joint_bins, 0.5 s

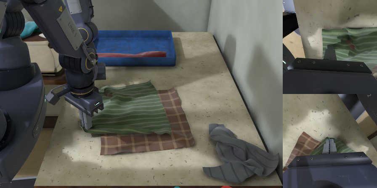R joints -29 39 -2 128 -36 25 17, 312 -61 40, -1 4 -100, -68 73 3, 2. L joints -15 39 -7 132 -3 11 -75, 317 92 15, -2 -25 -97, 100 3 -2, 0. Torso joints 489. Base. Camera 398 -712 611, 9 80 -59, 99 -11 0

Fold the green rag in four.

131 117 116 139 147 113 158 8 128 129 128 128 128 127 128 5 128 128 128 128
